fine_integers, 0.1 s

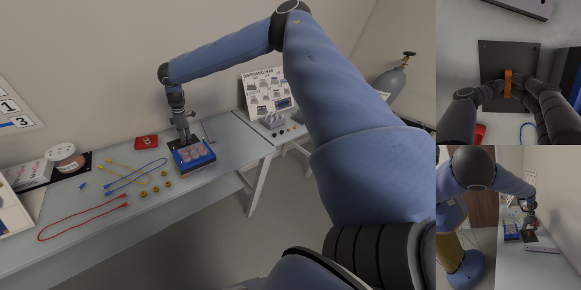R 822 -131 30, -1 -1 -100, -99 -11 1, 9, tips 0 -17 176, 15 14 178, -15 15 178. Base. Camera 135 -38 591, 69 -29 -66, -39 -92 0
82249,-13126,3033,23298,-20937,9,884,0,-1722,17630,1517,1373,17784,-1517,1453,17753,0,0,0

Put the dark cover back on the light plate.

82242,-13149,3216,23306,-20934,9,0,0,-306,17052,1517,169,17384,-1517,584,17408,-1,6,0
